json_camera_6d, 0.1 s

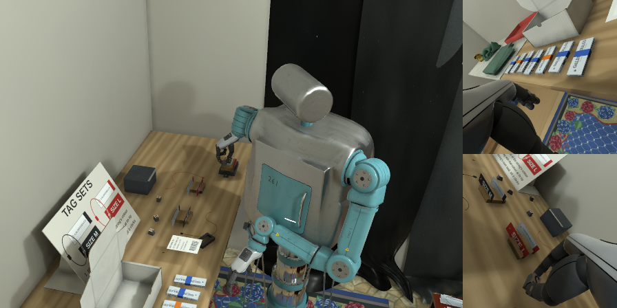R -32 30 2148, -4 86 51, -98 7 -20, 3, tips 15 35 124, 16 63 125, 6 44 67. L 28 442 1620, -4 85 52, 67 -36 65, 96, tips 15 12 123, 21 -106 124, 4 -106 125. Base. Camera 1254, 4 -85 -52
{"right": {"position": [-0.032, 0.030, 2.148], "rotation": [0.208, 0.510, -0.834, -0.977, 0.073, -0.199], "gripper": 0.003, "thumb": [0.015, 0.035, 0.124], "index": [0.016, 0.063, 0.125], "middle": [0.006, 0.044, 0.067]}, "left": {"position": [0.028, 0.442, 1.620], "rotation": [-0.739, -0.375, 0.560, 0.673, -0.360, 0.647], "gripper": 0.096, "thumb": [0.015, 0.012, 0.123], "index": [0.021, -0.106, 0.124], "middle": [0.004, -0.106, 0.125]}, "base": [0.000, 0.000, 0.000]}

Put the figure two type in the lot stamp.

{"right": {"position": [-0.017, -0.003, 2.205], "rotation": [0.000, 0.521, -0.853, -0.999, -0.038, -0.023], "gripper": 0.000, "thumb": [0.016, 0.040, 0.123], "index": [0.016, 0.058, 0.123], "middle": [0.006, 0.044, 0.067]}, "left": {"position": [0.028, 0.442, 1.620], "rotation": [-0.739, -0.375, 0.560, 0.673, -0.359, 0.647], "gripper": 0.096, "thumb": [0.015, 0.012, 0.123], "index": [0.021, -0.106, 0.124], "middle": [0.004, -0.106, 0.125]}, "base": [0.000, 0.000, 0.000]}
